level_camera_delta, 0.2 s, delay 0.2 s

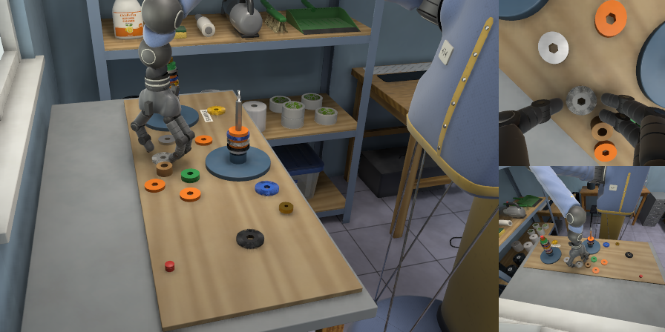R -209 630 1128, 1 100 -1, 89 -1 -46, 61, tips 0 -42 168, 15 41 169, -15 41 169. Base. Camera 668, 1 51 86, 100 -2 0

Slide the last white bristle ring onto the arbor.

R500508500500500500493t500505494i500495492m500495492 B500500500
